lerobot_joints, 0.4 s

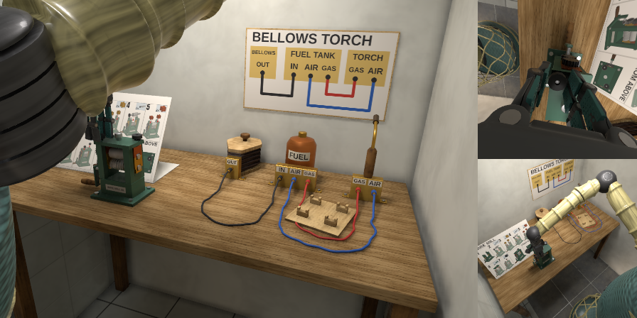R joints 114 14 64 104 110 66 2, 657 113 199, 0 0 -100, 98 -22 0, 33. Torso joints 669. Base. Camera -169 -507 474, 91 23 -34, 25 -97 3
{"j1.pos": 114.1, "j2.pos": 14.4, "j3.pos": 63.7, "j4.pos": 103.8, "j5.pos": 109.7, "j6.pos": 66.3, "j7.pos": 2.2, "grip.pos": 30, "t1.pos": 669.4, "forward.pos": 0.0, "left.pos": 0.0, "turn_left.pos": 0.0}

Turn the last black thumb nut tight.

{"j1.pos": 110.1, "j2.pos": 16.1, "j3.pos": 68.3, "j4.pos": 103.7, "j5.pos": 106.1, "j6.pos": 70.6, "j7.pos": -45.4, "grip.pos": 30, "t1.pos": 669.4, "forward.pos": 0.0, "left.pos": 0.0, "turn_left.pos": 0.0}
